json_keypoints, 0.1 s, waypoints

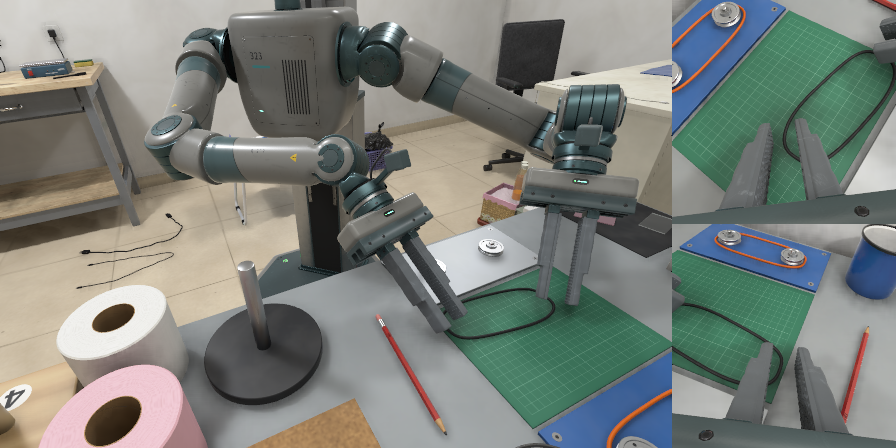R 590 467 29, 41 70 -59, 86 -51 0, 24. L 503 603 29, 61 -3 -79, -4 -100 0, 24. Camera 954 469 391, -78 -33 -53, -35 93 -5
{"right": {"points": [541.0, 383.3, 99.7, 571.4, 478.2, 29.2, 609.5, 455.8, 29.3]}, "left": {"points": [429.2, 606.5, 124.0, 501.6, 581.3, 29.0, 503.5, 625.6, 29.0]}}

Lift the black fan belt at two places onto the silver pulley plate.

{"right": {"points": [541.8, 387.8, 89.2, 572.6, 482.4, 18.6, 610.4, 459.7, 18.4]}, "left": {"points": [432.6, 606.1, 112.9, 505.4, 581.3, 18.2, 507.0, 625.6, 18.2]}}
